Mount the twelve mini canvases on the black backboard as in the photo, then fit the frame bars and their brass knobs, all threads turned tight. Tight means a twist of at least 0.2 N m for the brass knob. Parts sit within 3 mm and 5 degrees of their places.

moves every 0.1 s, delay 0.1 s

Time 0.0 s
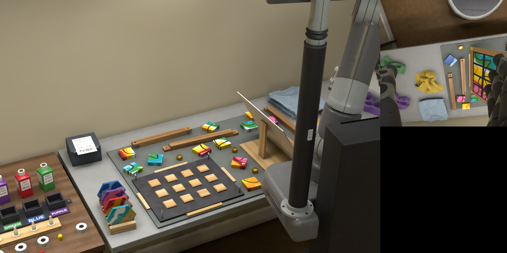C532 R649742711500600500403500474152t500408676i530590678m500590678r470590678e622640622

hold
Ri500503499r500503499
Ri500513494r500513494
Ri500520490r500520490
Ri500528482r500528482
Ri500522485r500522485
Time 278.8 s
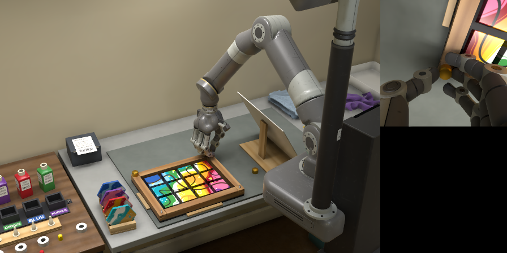C532 R518822732500600500417500444019t500481675i530510675m500523679r470510675e563680683

R499500497500556500500t500513495
R498500498500557500500t500511496i500500501m500485495r500500501
R498500498500557500500t500510497i500501501r500501501
R498500498500556500500t500509497i500502501r500502501
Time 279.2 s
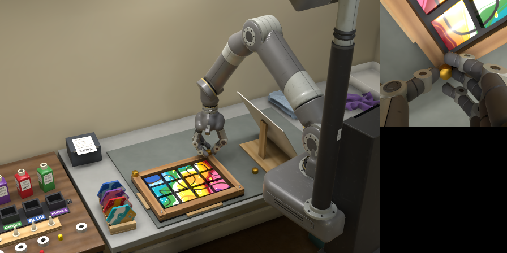C532 R518822732500600500404500529019t500481675i530509675m500523679r470509675e555679678

R498500499500556500500t500508497m500488496
R498500499500556500500t500507498i500502501m500489497r500502501
R498500499500556500500t500506498i500502501r500502501
R498500499500556500500i500502501m500488496e478506484
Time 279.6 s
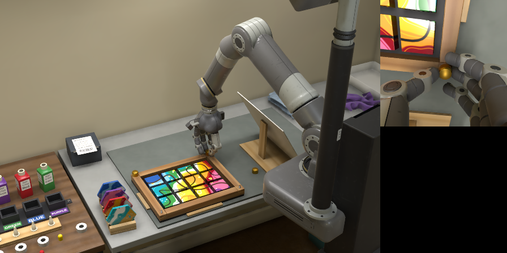C532 R518822731500600500461500592019t500481675i530511676m500523679r470511676e546679672

R498500500500556500500t500505498m500489496r500502500
R498500500500556500500i500502500m500490497r500502500
R499500500501556500500t500504498
R499500500501556500500m500488496
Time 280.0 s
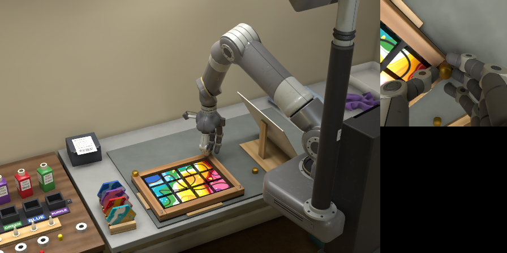C532 R517822731500600499545501589020t500480675i530512677m500523679r470513676e537682665

R499500501500556500500t500506498i500499500r500499500
R499500501500557500500t500508498m500487496
R499500501500556500500t500509497i500498499m500486495r500498499
R500500501500556500500
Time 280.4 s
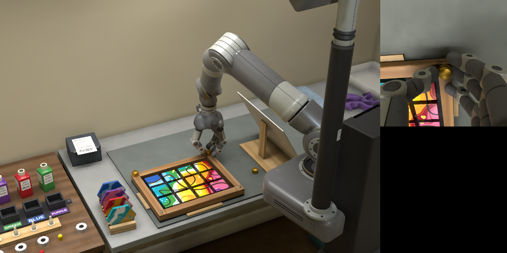C532 R517822732500600500595500532020t500480675i530513676m500523679r470513676e528687659

R501500501500556500500t500508497i500499500m500487496r500499500
R501500501500556499500t500507498
R501500500500556499500m500486496
R501500500500555500500t500506498m500487496
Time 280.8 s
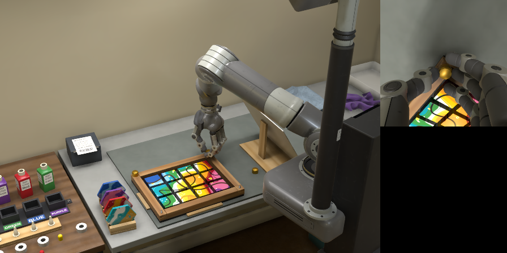C532 R517822732500600500579500439019t500481675i530512676m500523679r470512676e520695652

R501500500500554500500t500505498i500501500m500489496r500501500
R501500500500548500500t500504499m500490497
R501500500500539500500i500502501r500502501
R501500500500524500500m500489497
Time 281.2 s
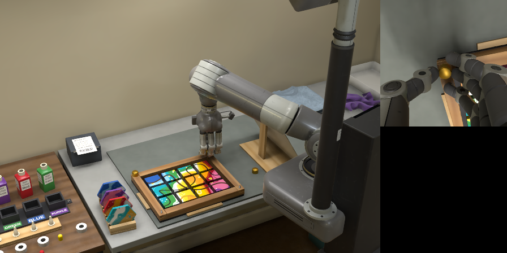C532 R517822732500600500518500402020t500480676i530512676m500523679r470512676e514703647

hold
Rm500491497
Rt500504499i500501500
Rt500503499m500493498
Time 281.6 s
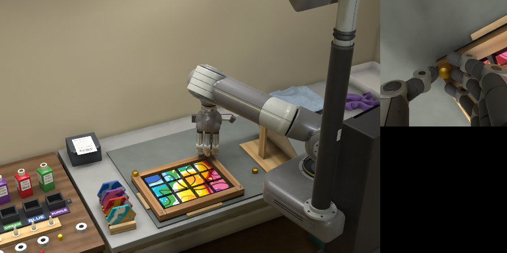C532 R517822732500600500489500401019t500479676i530514677m500522679r470513677e513705645

Rt500501500m500497499
R500500500t500499500m500501500
Rt500498500i500501500m500502500r500502500
R500499500t500497500i500503500m500503500r500504500
R500495499t500496500i500505500m500504500r500505500
R500490498t500490499i500513500m500508499r500513500
R500482494t500492500i500512501m500504499r500512501
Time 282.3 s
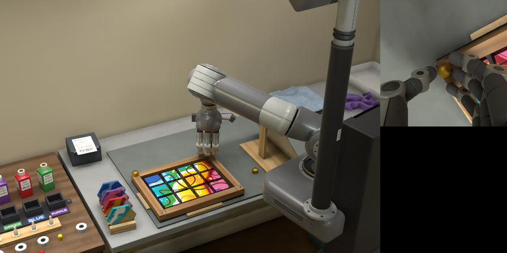C532 R517820732500600500489500401027t500476676i530517677m500526679r470517677e513705645

R501475488500498500500
R502470478500488500500t500498500r500505501e503473478
R505469470499477499500i500502500
R508474468499468499500
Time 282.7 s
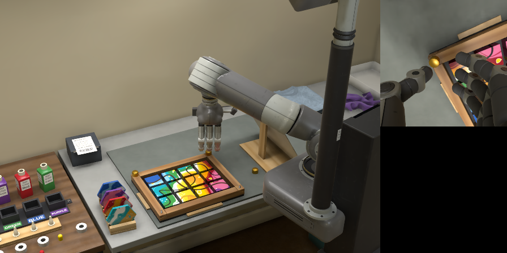C532 R518809725499600501502501400037t500469676i530528678m500530678r470528678e514696639

R513481470500461500500
R518488473500458500500
R523492476499458499500
R526497479499458499500
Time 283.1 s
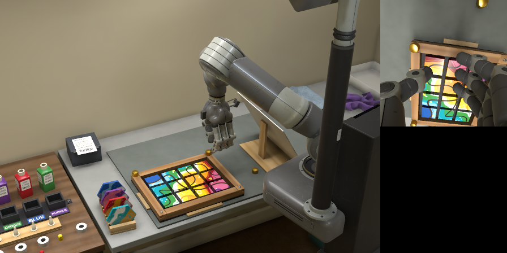C532 R525801712499600501559501419037t500469676i530529678m500530678r470529678e522677631

R529502482500458499500
R531506488500458499500
R531510493499458500500
R531513500499458500500
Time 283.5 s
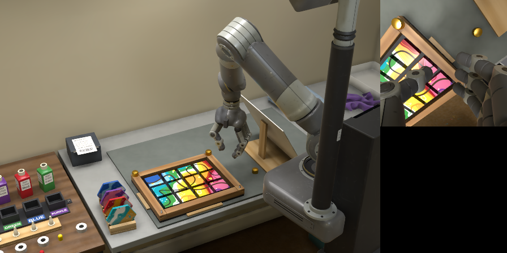C532 R537803705500600501596500472037t500469676i530529678m500530678r470529678e534664633

R531514505500458499500
R531516508500460500500
R530518511500463500500
R529520513500471500500
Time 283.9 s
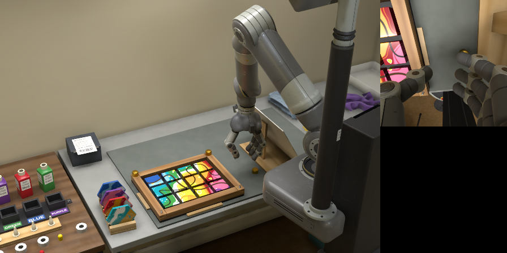C532 R551810707500600500594500534037t500469676i530529678m500530678r470529678e546661647

R526521512500481500500
R519520508500490500500
R511517504
R504510502
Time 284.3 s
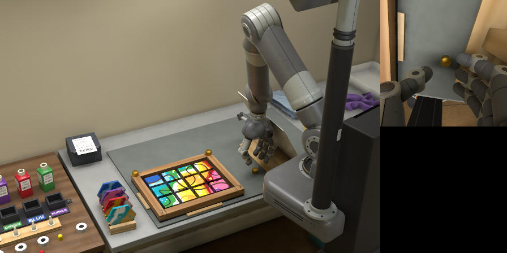C532 R561819711500600500582500557037t500469676i530529678m500530678r470529678e553664661

R501503501500500500500
hold
hold
R498501502
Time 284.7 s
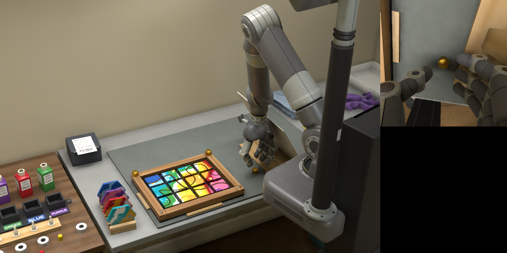C532 R562821712500600500582500557037t500469676i530529678m500530678r470529678e553666663

R495503505
R492506508
R491508509
R492511508
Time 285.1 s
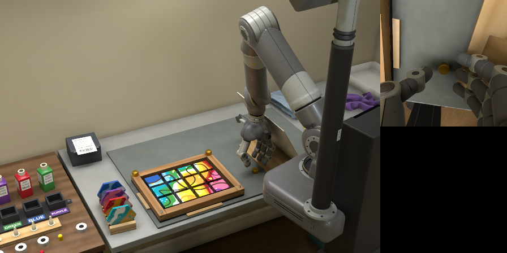C532 R559822715500600500582500557037t500469676i530529678m500530678r470529678e551668664

R495513506
R498512503
R499510501
R500507500
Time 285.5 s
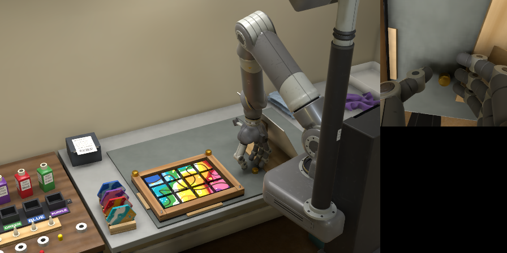C532 R557828717500600500582500557037t500469676i530529678m500530678r470529678e549673668

R500503500
R499501499
R498501498
R496501498
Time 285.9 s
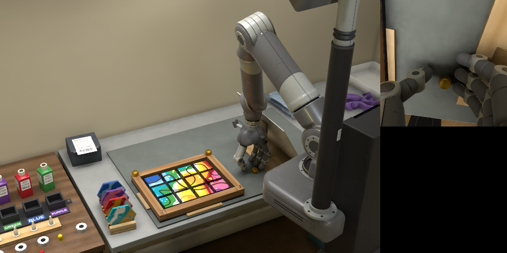C532 R557829717500600500582500557037t500469676i530529678m500530678r470529678e549674669

R494501497
R493500496
R492500496
R492500497
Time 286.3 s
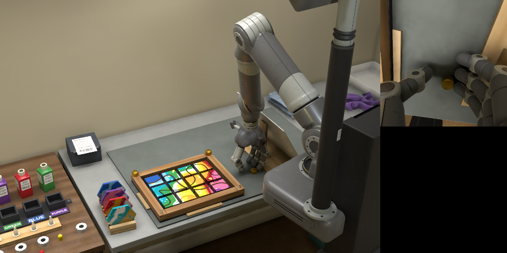C532 R555830715500600500582500557037t500469676i530529678m500530678r470530678e548674668

R493500497
R493500496r500499499
R494500496
R495500498r500498499
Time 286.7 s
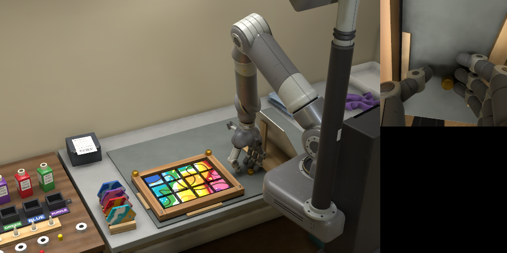C532 R551830714500600500582500557037t500469676i530529678m500530678r470530678e546674666

R497499499
R499496499
R500492499r500499500
R503489498r500500501
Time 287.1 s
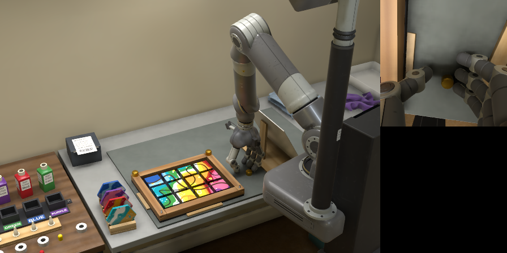C532 R550828713500600500582500557037t500469676i530529678m500530678r470529678e545673665

R507487496
R510489494
R511492492
R510495493500500500500
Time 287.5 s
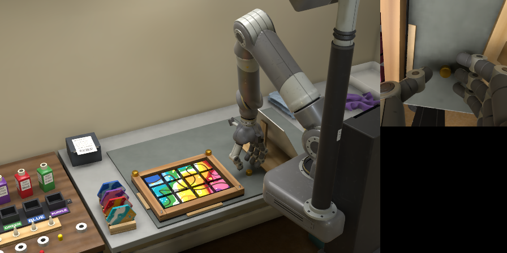C532 R553823711500600500582500557037t500469676i530529678m500530678r470529678e548669662

R507497496
R504499497
hold
hold
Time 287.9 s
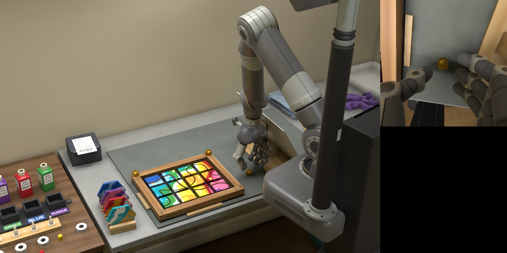C532 R556822709500600500582500557037t500469676i530529678m500530678r470529678e550667662

hold
R499503501
R499507501
R499512500
R500514500
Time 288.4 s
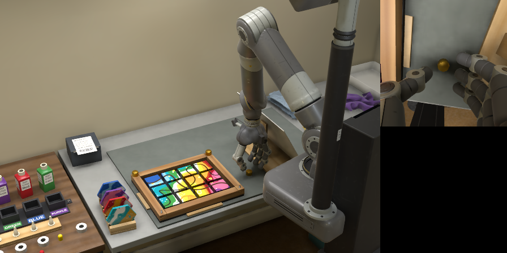C532 R556824709500600500582500557037t500469676i530529678m500530678r470529678e550668663

R500513500
R500511499
R500507500
R500504500
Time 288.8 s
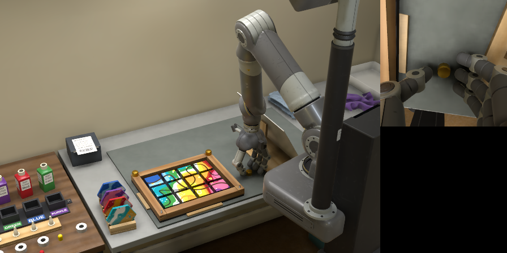C532 R556830709500600500582500557037t500469676i530529678m500530678r470529678e549671667

R500502500
hold
hold
Rt500509500i500492500m500491500r500491500
Rt500502500i500499500m500499500r500498500
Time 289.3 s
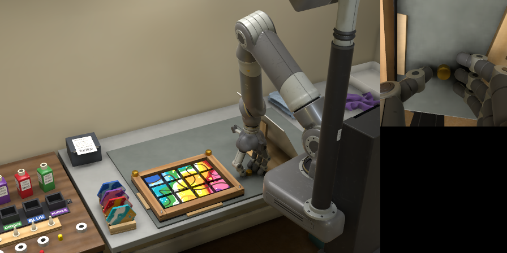C532 R556831709500600500582500557037t500469676i530529678m500529678r470529678e549672667

Rt500506498i500498499m500497499r500496499
Rt500509497i500496499m500495498r500492498
Rt500510497i500494499
hold
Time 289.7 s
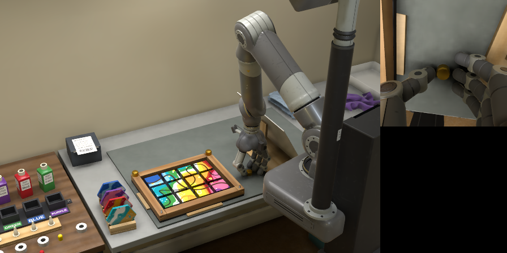C532 R556831709500600500582500557027t500475675i530525677m500525678r470526678e549672667

Rm500496500
Ri500498500m500495499r500497499
Rt500504499
Rm500494499
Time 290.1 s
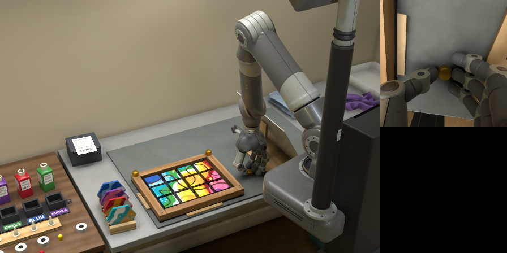C532 R555831709500600500582500557021t500479674i530520677m500523678r470519677e549672667

Rt500505499i500499500
Rr500499500
hold
R499496500i500499500m500494499
R499488500
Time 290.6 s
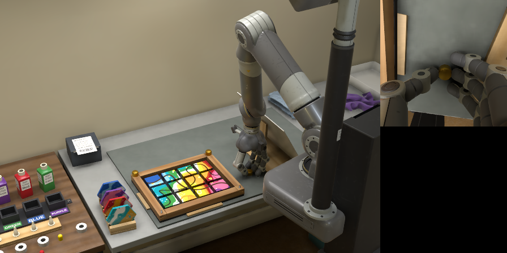C532 R556831709500600500582500557020t500479674i530519677m500523678r470518676e549672667

R495478500500498500500t500505499m500492498r500499500
R490470500500493500500i500499500
R486468499500484500500
R484470499500473500500t500506498i500499500m500491497r500499500
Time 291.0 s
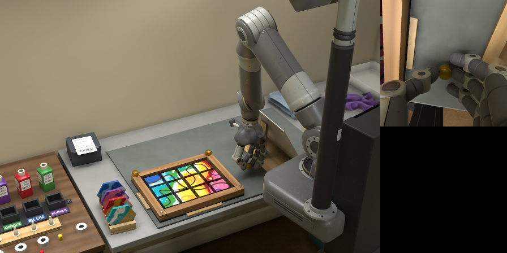C532 R553822709500600500579500561020t500480675i530518677m500523678r470517676e549666660

R484474499500464500500i500499500
R485479498500460499500r500499500
R487483497499460499500
R488485496499460500500
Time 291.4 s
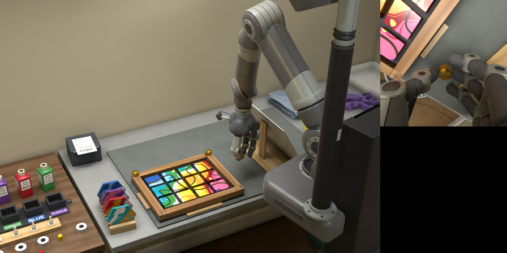C532 R546810708500600501539499592020t500480675i530517677m500523678r470516676e553659653

R490485496500460500500
R490485494500460500500
R490486493500460500500
R490487492500460500500
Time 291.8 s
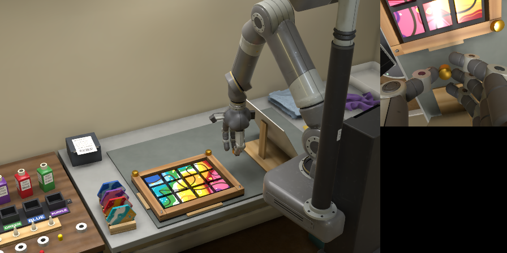C532 R542804707500600501484499599020t500480675i530517677m500523678r470516676e560654651

R491488490499461500500
R491488488499460500500
R492490486500460500500
R493491485500460500500
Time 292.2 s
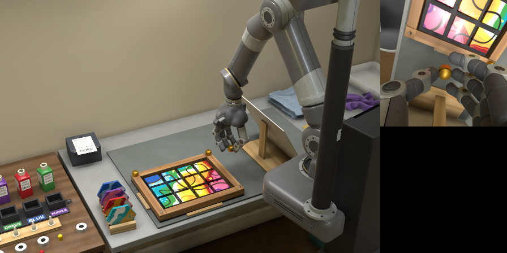C532 R537797702500600500424500565020t500480675i530517677m500523678r470516676e566650649

R494493484500460500500
R495495483500460500500
R496497482499460500500
R498498482499460500500
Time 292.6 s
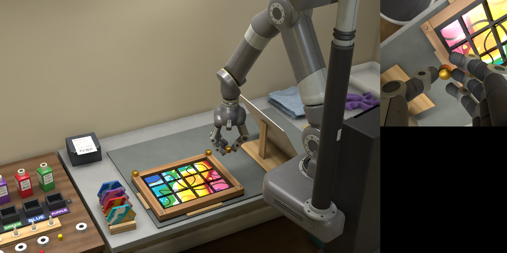C532 R534795696500600501401500515020t500480675i530517677m500523678r470516676e571647646

R500501482500460500500
R500503482500460500500
R502506482500460500500
R504509485500460500500
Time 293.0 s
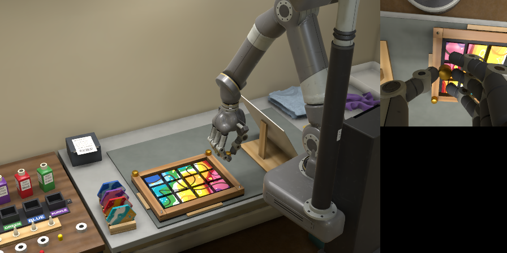C532 R534795686500600500415500447020t500480675i530517677m500523678r470516676e575646645

R507511487500461500500
R509514489499461500500e501503508
R510517491500461500500e499505512
R511520493500463500500e500507516
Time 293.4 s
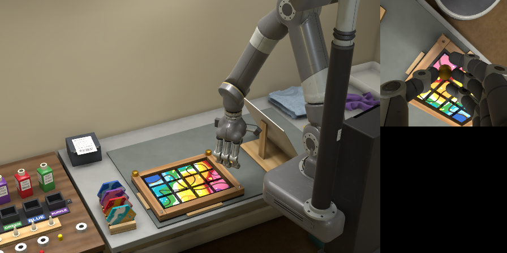C532 R536800680500600500462500408020t500480675i530517677m500523678r470516676e576646648

R513523495500469500500
R513527496500476500500
R511526497500485500500
R507520498500494500500
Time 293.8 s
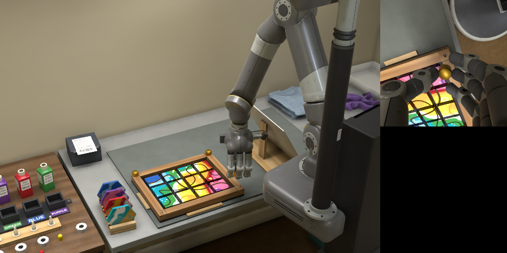C532 R542810678500600500510500401020t500480675i530517677m500523678r470516676e575651656

R503512500
R501505500500500500500
hold
hold
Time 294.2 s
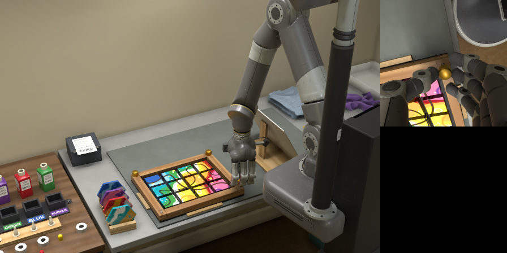C532 R543817677500600499516500401020t500480675i530517677m500523678r470516676e571654660

R500499500501500500500
hold
R500501501
R500505503
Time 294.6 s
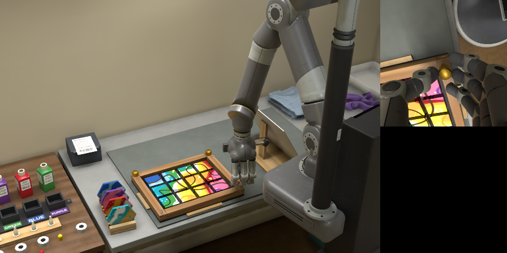C532 R543817677500600500516500401020t500480675i530517677m500523678r470516676e571654660

R500507503
R500506501
R500505500
R500505500
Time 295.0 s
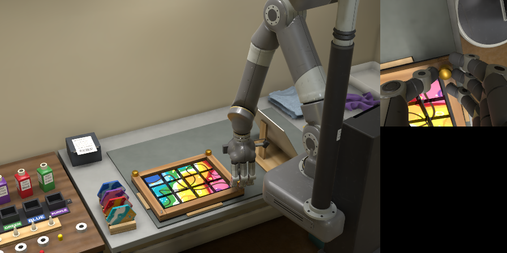C532 R543819678500600500516500401020t500480675i530517677m500523678r470516676e569656662

R500504500
R501503499
R501503499
hold
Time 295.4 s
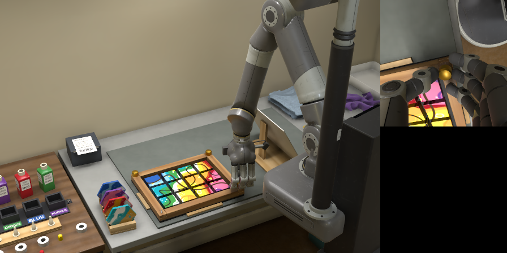C532 R543821679500600500516500401020t500480675i530517677m500523678r470516676e568657662

R500503499
hold
hold
Rt500504499
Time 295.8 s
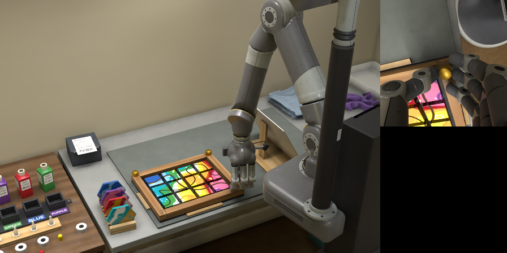C532 R543821678500600500516500401019t500480675i530517677m500523678r470516676e567658663

hold
R501500500500503500500t500509497i500498499m500489497r500498500
R501500500500508500500t500514495i500495499m500486496r500495499
R501500500500518500500t500515494i500495498r500495498
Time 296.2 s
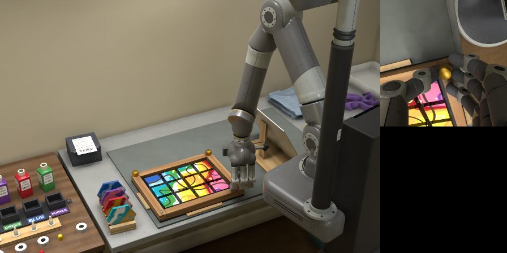C532 R544821678500600500512500401019t500480675i530516676m500523678r470515676e567657663

R501501499500529500500t500515494i500495498m500484495r500495498
R501501499500540500500i500497499r500497499
R501501498499550500500t500512495
R501501497499555500500t500511496
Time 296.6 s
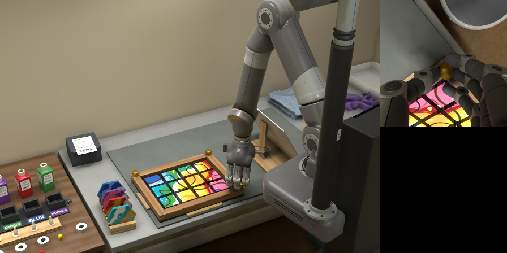C532 R544822679500600501462501408018t500483674i530511675m500524679r470510674e564657661

R500501497500557500500i500501500r500501500
R500501497500557500500t500510496
R499501497500557500500t500510497i500501501m500484495r500501501
R499501498499557501500i500501501r500501501
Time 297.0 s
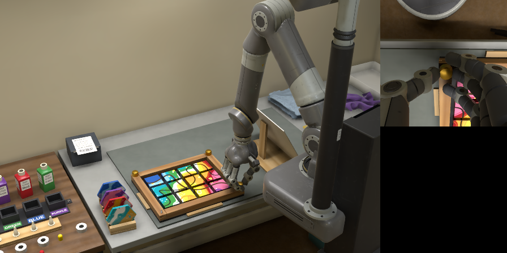C532 R545822678500600501404500471018t500482674i530511675m500524679r470510674e560657657

R498501498500557501500e488501491
R498501498500557500500t500510496
R497501499500557500500t500509497i500501500m500485495r500501500
R497501499500557501500t500508497
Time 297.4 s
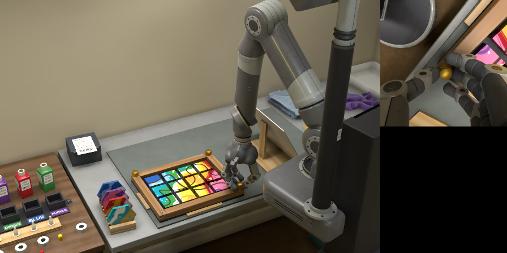C532 R545822677501600500417500555018t500482675i530512676m500523679r470511675e555657652

R497501500500556501500m500486495
R497501500500557500500
R497500501501557500500e480505482
R497501501501557500500
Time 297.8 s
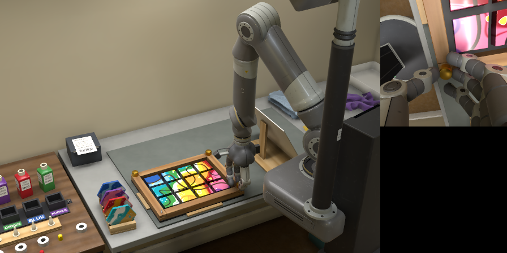C532 R544822677500600500490501599019t500481675i530513676m500523679r470512675e548658647

R497501501501557500500
R498500502501557500500
R498501502501557500500t500510497i500499500m500484494r500499500
R499501503501556500500
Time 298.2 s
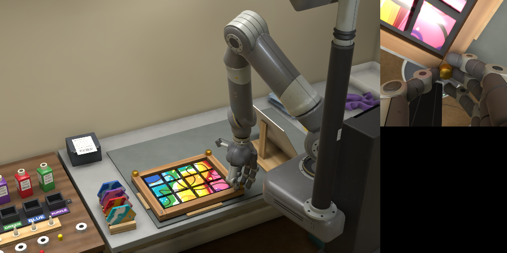C532 R543822677500600500570500571019t500481675i530513676m500524679r470512675e539661639

R499500503501555500500
R500500503501554500500
R500501502500554500500
R501501502500554500500t500508497i500501500r500501500
